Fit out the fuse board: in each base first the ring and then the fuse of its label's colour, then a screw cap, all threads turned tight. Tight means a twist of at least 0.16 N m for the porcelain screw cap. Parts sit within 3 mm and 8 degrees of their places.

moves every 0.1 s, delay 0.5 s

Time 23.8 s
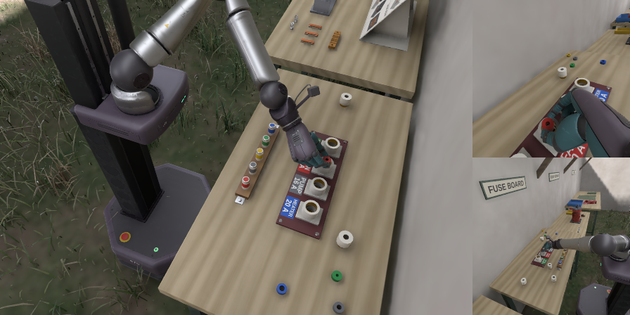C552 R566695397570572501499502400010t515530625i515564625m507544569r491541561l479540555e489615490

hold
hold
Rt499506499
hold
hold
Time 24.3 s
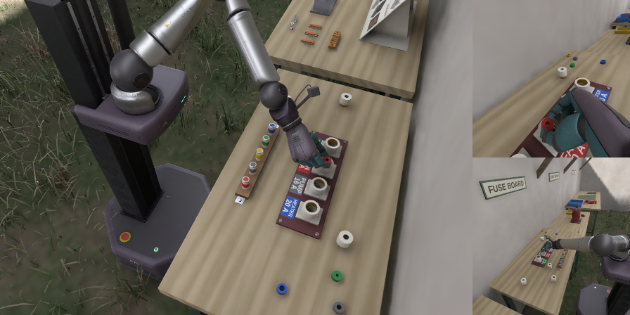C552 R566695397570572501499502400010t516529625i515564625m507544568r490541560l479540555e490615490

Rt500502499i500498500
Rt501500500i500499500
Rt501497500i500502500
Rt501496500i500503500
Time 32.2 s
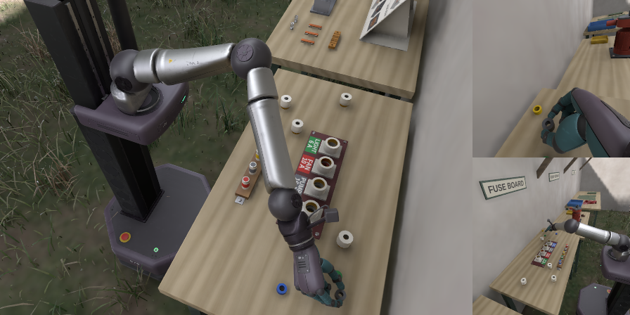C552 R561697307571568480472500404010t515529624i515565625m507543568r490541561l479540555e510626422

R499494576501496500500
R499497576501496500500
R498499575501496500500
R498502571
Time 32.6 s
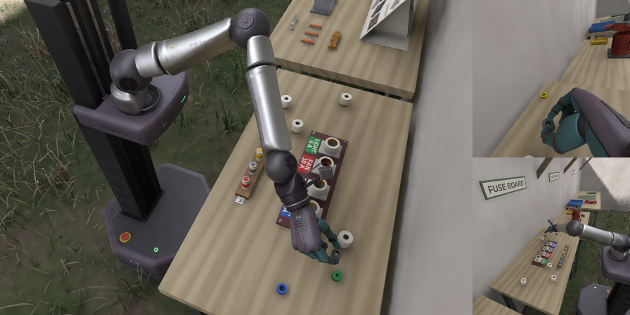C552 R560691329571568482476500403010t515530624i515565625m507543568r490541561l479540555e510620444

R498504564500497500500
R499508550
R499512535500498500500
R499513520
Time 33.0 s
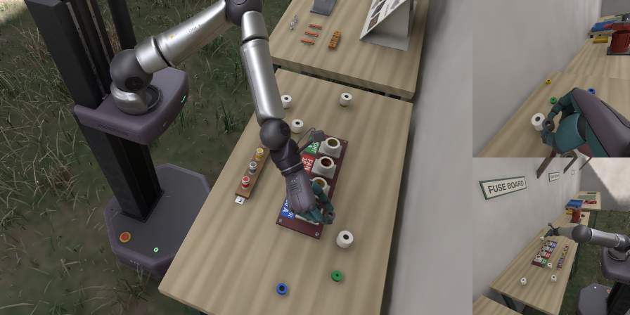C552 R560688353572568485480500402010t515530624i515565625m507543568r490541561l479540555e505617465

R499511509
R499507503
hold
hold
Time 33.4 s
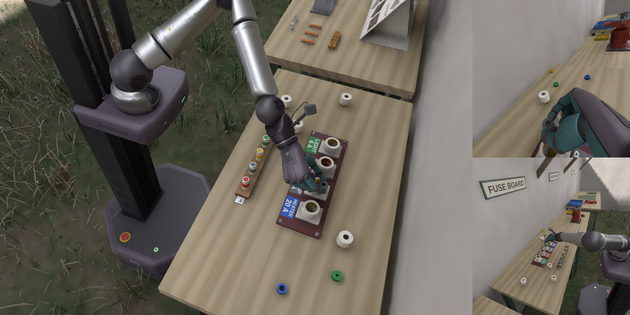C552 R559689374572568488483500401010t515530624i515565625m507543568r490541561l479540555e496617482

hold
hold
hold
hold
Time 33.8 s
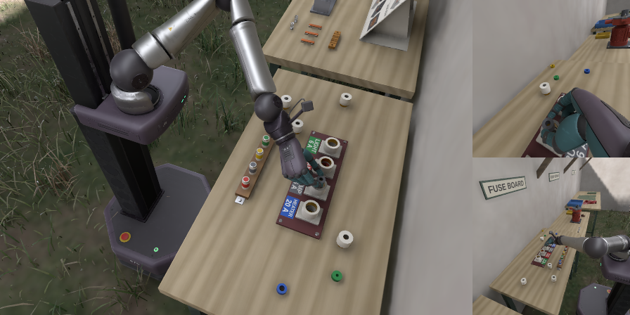C552 R559693379572568488484500401010t515530624i515565625m507543568r490541561l479540555e495621486

R498499499
R498499498
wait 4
R499502500500500499500
R498505501
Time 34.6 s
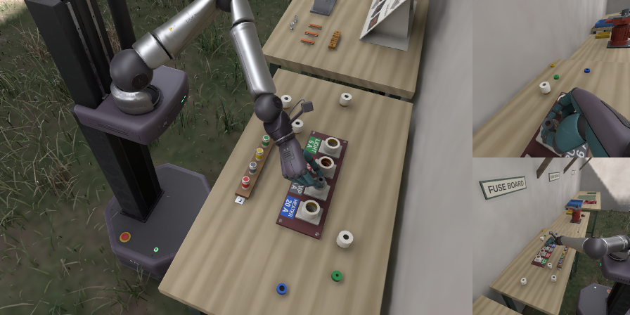C552 R559694379572568488484500401010t515530624i515565625m507543568r490541561l479540555e496621486

R498506501
R498505500
Re501501499
hold
hold
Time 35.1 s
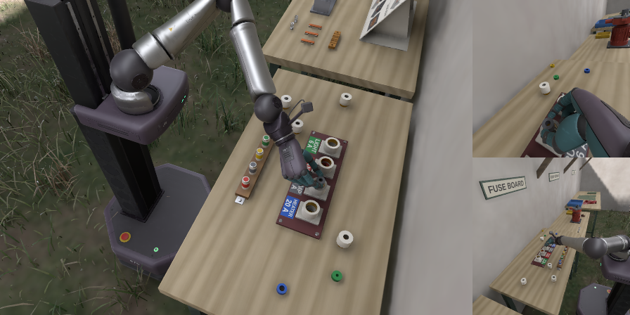C552 R559694379572568488484500401010t515530624i515565625m507543568r490541561l479540555e496621486

hold
hold
R499499500
R499498500
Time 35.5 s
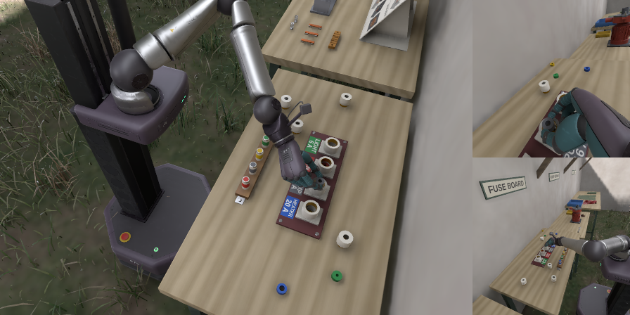C552 R558695379573567488484500401010t515530624i515565625m507543568r490541561l479540555e496624488

hold
hold
hold
Ri500498500
Rt500501500i500499500
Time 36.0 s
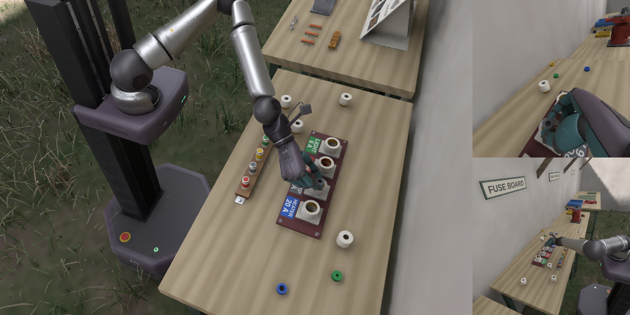C552 R558696379573567488484500401010t515530624i515565625m507543568r490541561l479540555e496624487

Rt500499500i500501500
Rt500498500
Rt500499500
hold
Rt500499500m500500502r500500502l500500501
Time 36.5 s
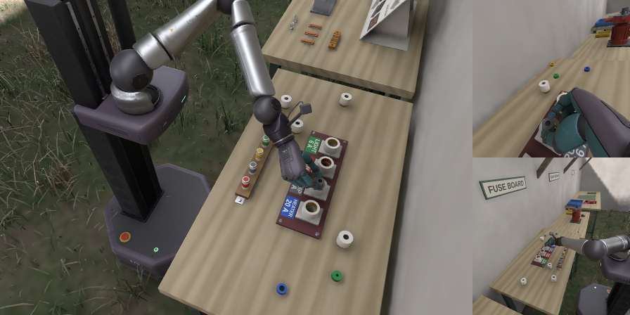C552 R558695379573567488484500401010t515530624i515566625m507543568r490541561l479540555e496623487

Rt500498500i500501500l500499502
Rm500501503r500500502l500499503
R499498499t500492500i500507500m500500502r500500502
R497491495t500492500i500508500m500500502r500500502l500500502
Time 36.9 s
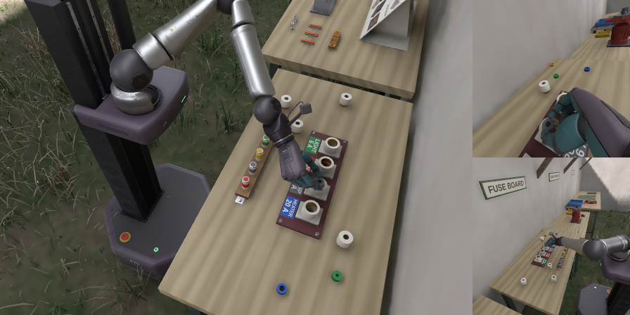C552 R558695379573567488484500401012t515528624i515566625m507543568r490541561l479540555e496623487

R493483488m499500502r500500502
R484481471500502500500m499500502
R475484454500504500500m500500502r500499501l501500501
R469490440500506500500
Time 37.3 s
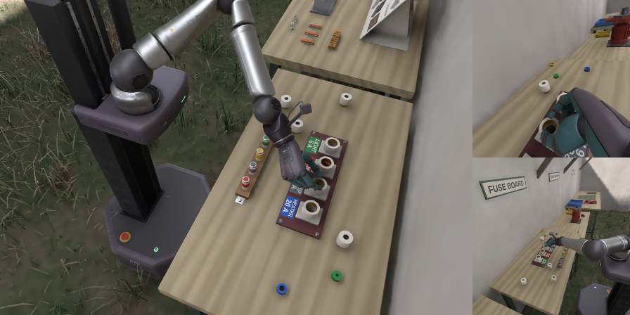C552 R558695379573567488484500401015t515526624i515568625m507544571r490541563l478539558e496623487

R466495433500507500500
R464498431500507500500e524507450
R464500431500507500500e523509446
R463503431500507500500
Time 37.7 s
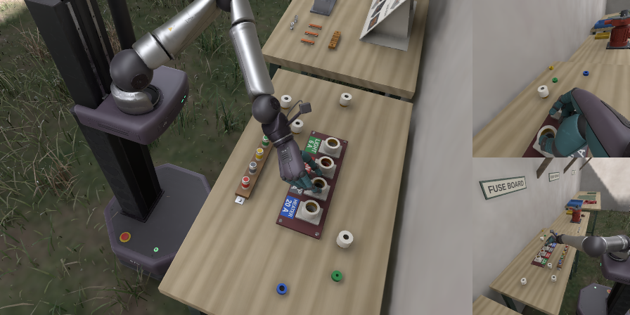C552 R556691375573567488483500401026t515519624i515575625m506543573r490541565l478539559e496620485

R464506432500507500500
R464509432500507500500
R465512433500507500500
R467516437500506500500
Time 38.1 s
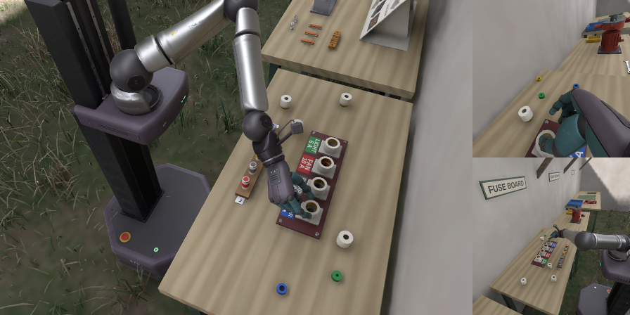C552 R547689354572568483476500403026t515519624i515575625m506543574r490540566l479539560e503621472

R470519444500506500500
R476522457
R483522469500503500500
R490518482500502500500
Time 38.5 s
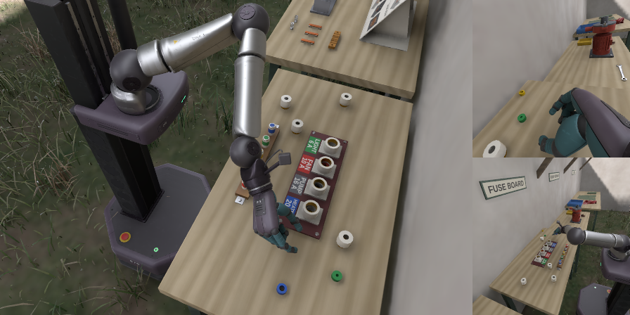C552 R537691332570568478469500405026t515519624i515575625m506543574r490540566l479539560e510625455

R494513491
R497508497
hold
hold
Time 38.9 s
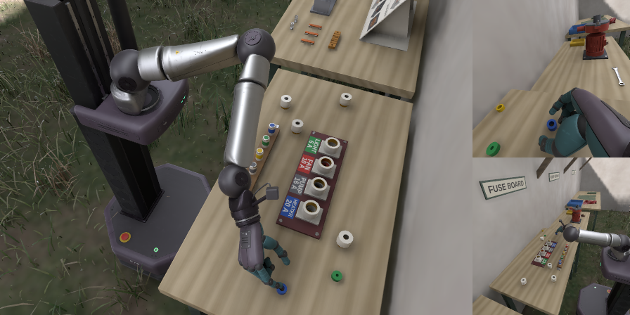C552 R529697315569568474464500407026t515519624i515575625m506543574r490540566l479539560e514632438

hold
hold
R503506498t500504500i500496500
R506513497t500503500i500497500m500500499r500500499l500500499
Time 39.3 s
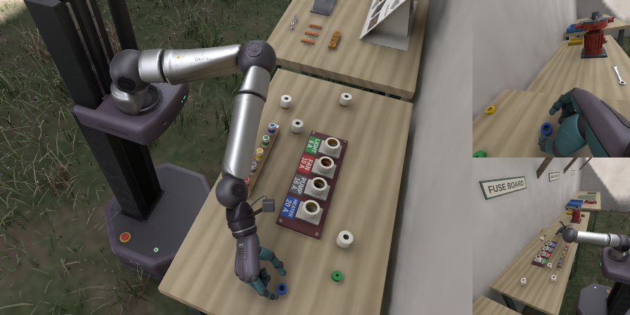C552 R527702312568568473463500407026t515519624i515575625m506543574r490540566l479539560e515637433

R507515497499501500500i500497500m499500500r499500500l500499500
R504512498t500502500i500498500m500500499l500500499
Rt500501500m500500501r500500501l500500501
Rt500502500i500497500m500500499r500501499l500500499
Rt500498500i500501500m500500501r500501500l500500501
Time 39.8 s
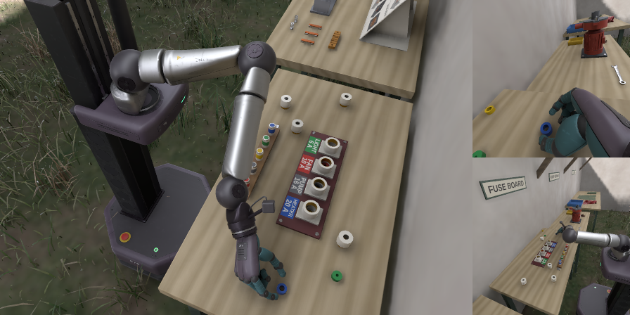C552 R527703311568568473463500407023t515521624i515573625m506543574r490540566l479539560e515638433

Rt500503500i500497500m500500499r500500499l500500499
Rt500500501i500501500m500500501r500500501l501500500
R499500500
hold
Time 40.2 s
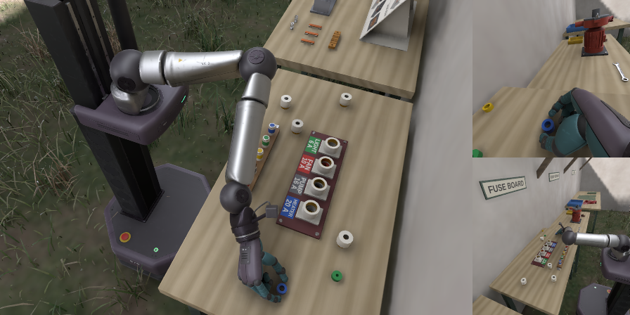C552 R529707311568568472462500408020t515522624i515571625m506543574r490540566l479539560e515642433

hold
R500500501t499499500
R500501501
hold
Rt499498499
hold
Rt498497500
Rt498498500
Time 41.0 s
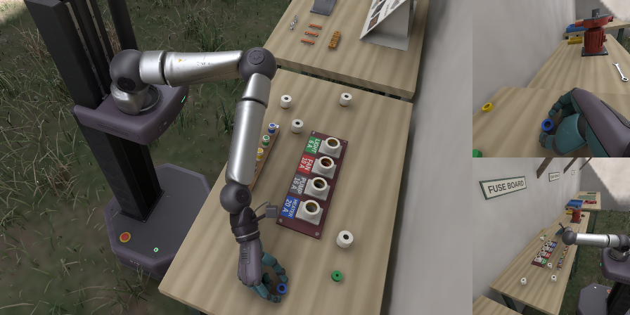C552 R529707311568568472462499408019t516523625i516572625m506543574r490540566l479539559e515643433

Rt499503500i500497499m500500498r500500498l500500499
Rm500500497r500500497l500500498
Ri500497500m500500497r500500497l500500497
Rt499502500m500500497r500500497
Rt499502500m500500497r500501498l500501498
Rt499503500i500498500r500501498
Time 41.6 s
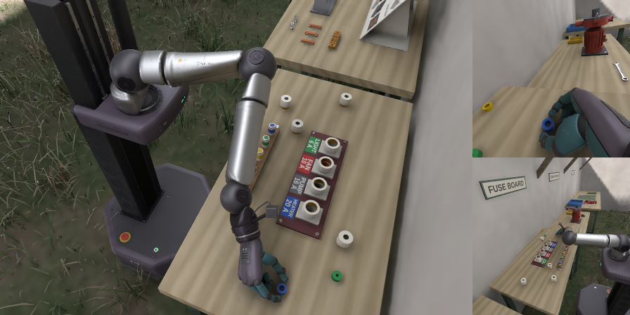C552 R529707311568568472462500408020t516523624i516571625m506543574r490540566l479539559e515643433

hold
Rt499503500i500498500
Rt499503500i500498500
Ri500498500
Rt499503499i500497499
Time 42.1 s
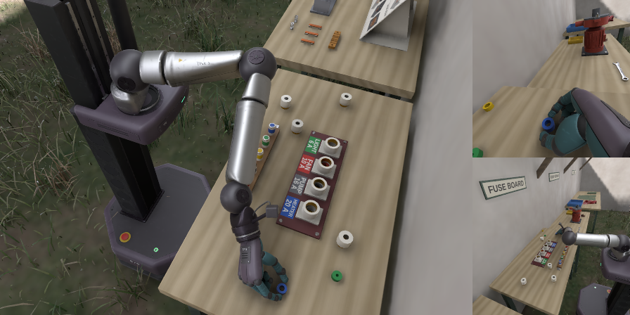C552 R529707311568568472462500408015t516525624i516568625m506543569r490541562l478540556e515643433

hold
R499499500
Ri500498500
R499498500t499503500
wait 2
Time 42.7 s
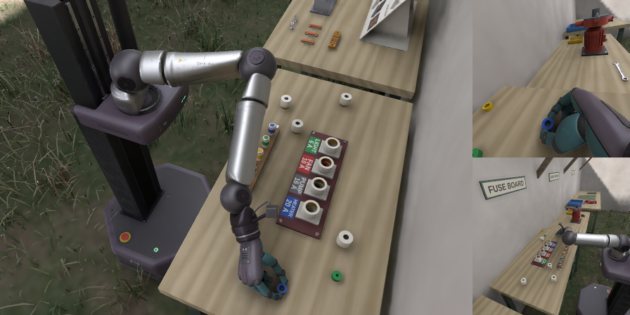C552 R529707311568568472462500408011t517528624i516565625m506543569r490541561l478540555e515643433

Ri500497499
Ri500496499
hold
hold
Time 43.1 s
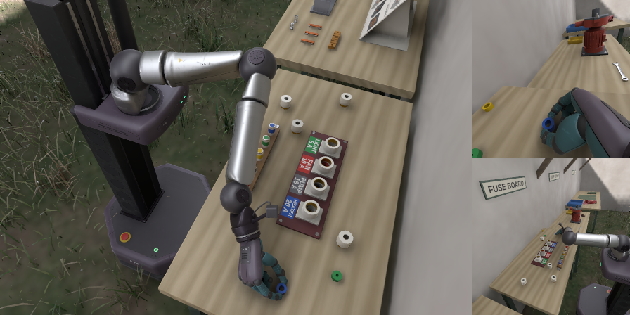C552 R529707311568568472462499408011t516529624i516565625m506543569r490541561l478540555e515643433

Ri500497500
R499498500
R500492500
R501483503t500504499i500496499
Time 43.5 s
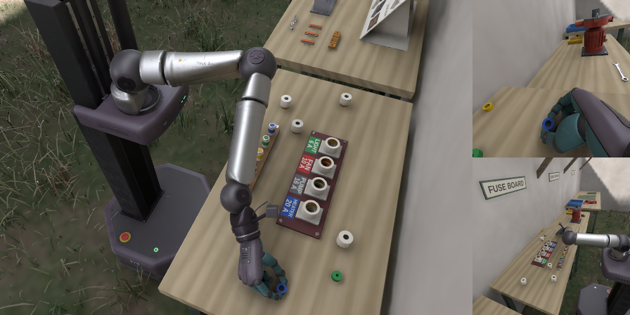C552 R529707311568568472462499408010t516529624i515565625m506543569r490541561l478540555e515642433

R505471512500499500500
R510462524
R517461539500498500500
R524465552500497500500
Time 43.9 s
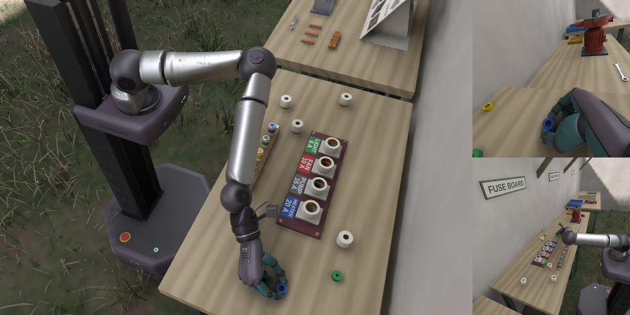C552 R529707311568568472462499408010t516529624i515565625m506543569r490541561l478540555e515642433

R528473561500496500500
R531480566500496500500
R531486568500496500500
R531492569500496500500
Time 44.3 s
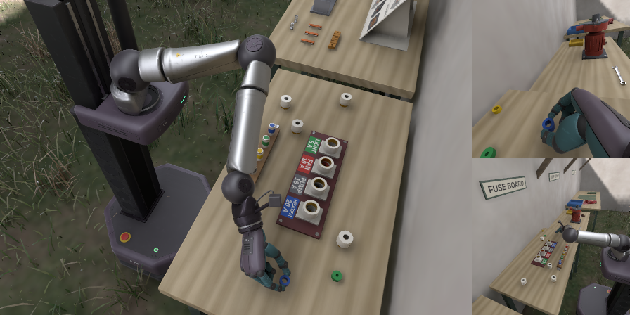C552 R531698315568568472463499407010t516529624i515565625m506543569r490541561l478540555e514635436

R529497565501496500500
R527502560
R521508546501497500500
R515513533
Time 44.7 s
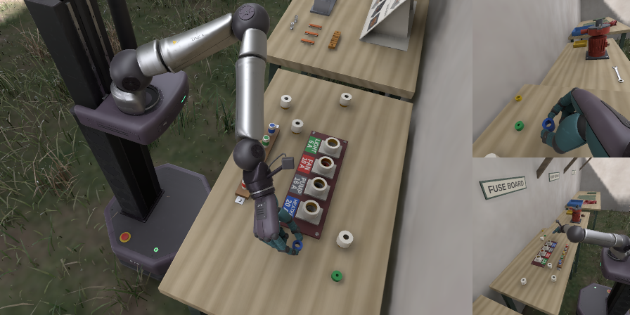C552 R539690334569568474466499406010t516529624i515565625m506543569r490541561l478540555e510623452

R507514518
R503512508
hold
R499504500
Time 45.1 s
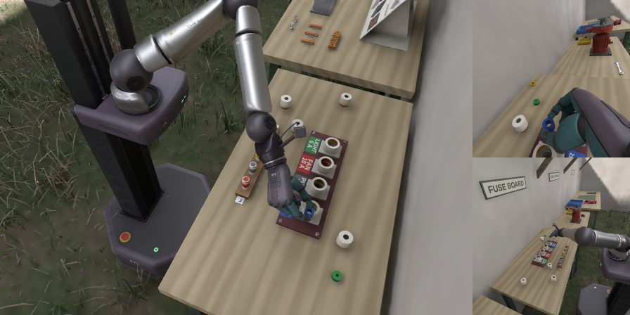C552 R548689354570568477469500405010t516529624i515565625m506543569r490541561l478540555e503617469

hold
hold
hold
hold
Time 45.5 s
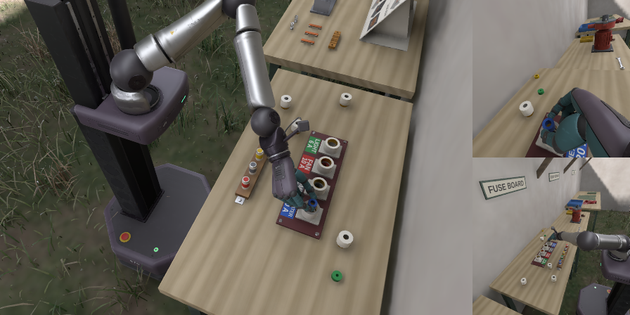C552 R551693361570568478471500404010t516529624i515565625m506543569r490541561l478540555e502620475

hold
R499499499
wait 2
R499502499499500499500
R499505500
R499506500
R499505500
hold
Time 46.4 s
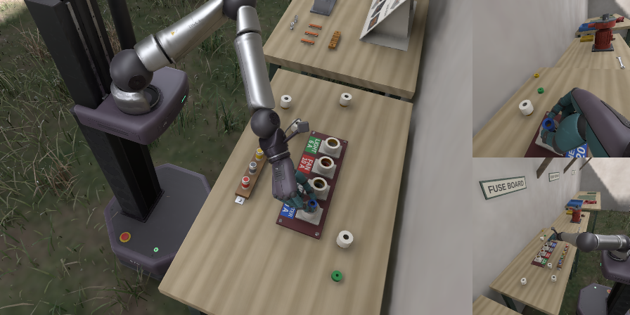C552 R551693361570568479471500404010t516529624i515565625m506543569r490541561l478540555e502621475

hold
hold
hold
R499499500
